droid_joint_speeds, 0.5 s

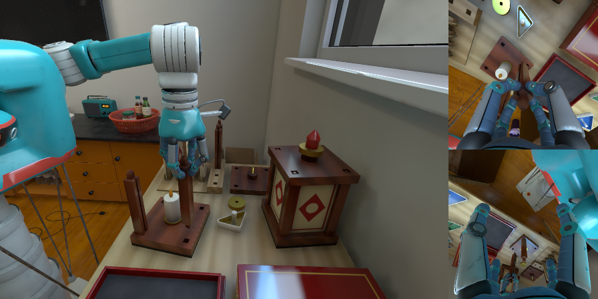R joints 109 40 -54 124 122 -98 18, 245 -66 342, 0 0 -100, -9 100 0, 126, tips 0 -73 123, 72 0 123, 0 72 123, -72 0 123. L joints 97 46 -80 90 -78 86 67, 492 138 208, -1 0 -100, 100 6 -1, 15, tips 0 14 122, 14 0 122, 0 -15 122, -14 0 122. Torso joints 378. Base. Camera 685 -179 427, -30 85 -43, 94 34 2

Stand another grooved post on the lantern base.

[0.00, 0.00, 0.00, 0.00, 0.00, 0.00, 0.00, 0.00, 0.000, 0.000, 0.000, 0.000, 0.000, 0.000, 0.000, 0.000, 0.000, 0.000, 0.000, 0.000, -0.01, -0.08, -0.02, -0.05, -0.02, -0.03, 0.13, 1.00, 0.000, 0.000, 0.000, 0.000, 0.000, 0.000, 0.000, 0.000, 0.000, 0.000, 0.000, 0.000, 0.000, 0.000, 0.000, 0.000]
